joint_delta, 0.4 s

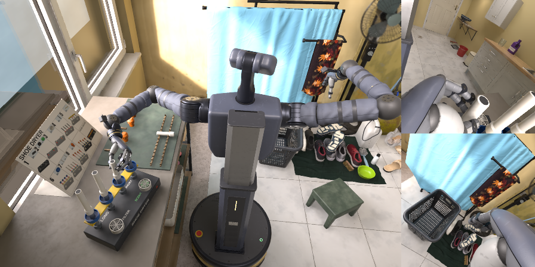R joints 36 117 -32 119 102 -50 16, 411 -459 261, 0 0 -100, 100 0 0, 96, tips 15 -12 123, 21 106 124, 4 106 125, -13 107 122, -28 104 102. L joints 69 42 103 116 -137 -56 141, -193 519 233, -90 17 -41, 18 98 0, 14, tips 16 -32 124, 28 -60 125, 6 -62 125, -10 -42 57, -22 -41 52. Torso joints 648. Base. Camera -861 75 1113, 71 9 -70, 11 -99 -1

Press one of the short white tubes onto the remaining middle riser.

R499501503503499499503500 L489497522493504501514487t506455474i492522490m499523488r500499499l500500499 B500500500
